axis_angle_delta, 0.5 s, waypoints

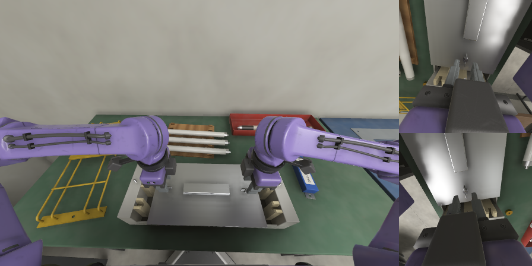R 305 -155 89, 0 0 -100, 100 -2 0, 30. L 311 107 86, 0 0 -100, -100 2 0, 30. Base. Head 0 46. Camera 131 0 488, 70 0 -72, 0 -100 0

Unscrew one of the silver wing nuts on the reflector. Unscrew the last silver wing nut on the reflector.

right position: -0.1 0.1 -2.8; rotation: -0.02 0.02 -1.00 0.5
left position: 0.0 0.0 -2.2
base: 0.0 0.0 0.0
head: -0.1 0.0
